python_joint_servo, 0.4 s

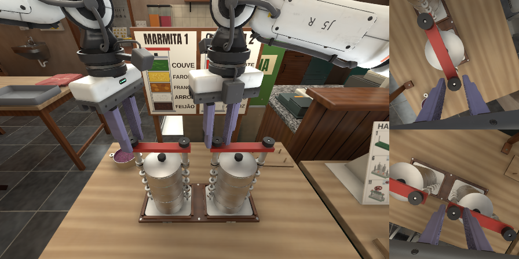R joints 111 20 -85 90 -70 101 -122, 433 -56 303, 0 0 -100, 25 -97 0, 37. L joints 139 30 -124 99 -50 81 127, 433 153 302, 0 0 -100, -96 27 0, 37. Torso joints 364. Base. Head 0 37. Camera 157 0 547, 80 0 -61, 0 -100 0
right.servo_j([1.933, 0.357, -1.488, 1.576, -1.225, 1.769, -2.123])
right.gripper.move(0.037)
left.servo_j([2.431, 0.524, -2.160, 1.721, -0.864, 1.422, 2.221])
left.gripper.move(0.037)
torso.move(0.364)
base.move(0.000, 0.000, 0.000)
head.move(-0.002, 0.651)

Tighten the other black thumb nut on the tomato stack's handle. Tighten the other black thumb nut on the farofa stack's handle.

right.servo_j([1.887, 0.354, -1.425, 1.576, -1.263, 1.812, -2.637])
right.gripper.move(0.021)
left.servo_j([2.499, 0.479, -2.256, 1.720, -0.793, 1.369, 2.700])
left.gripper.move(0.021)
